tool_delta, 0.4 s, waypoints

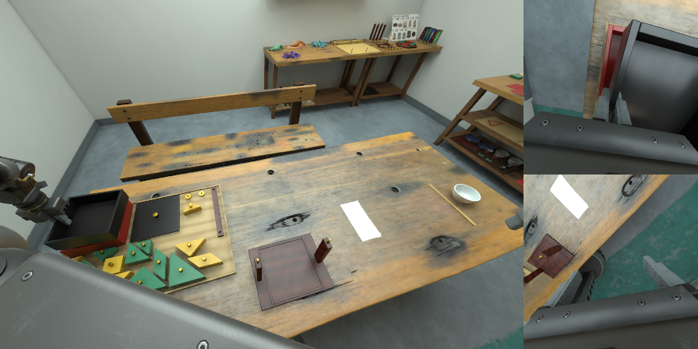R 549 337 162, 0 100 0, 96 0 -28, 110. L -744 658 350, -2 100 -1, 97 2 23, 8. Base. Head 16 48. Camera 1547, 0 74 67, 100 0 0

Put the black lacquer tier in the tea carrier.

R499501500500500500500 L450628461498501526493 B500500500
